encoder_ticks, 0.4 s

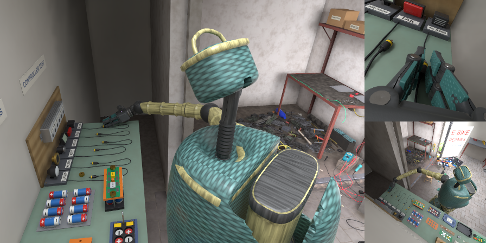R joints 72 47 98 64 144 37 -73, 1025 -295 33, 55 74 -40, 80 -60 -1, 13. Torso joints 592. Base. Camera -211 543 896, 52 -69 -50, -78 -62 4
2871,2578,3167,2781,3689,2468,1216,13,592,0,0,2048

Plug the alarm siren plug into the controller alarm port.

2893,2581,3158,2791,3679,2469,1242,0,592,0,0,2048
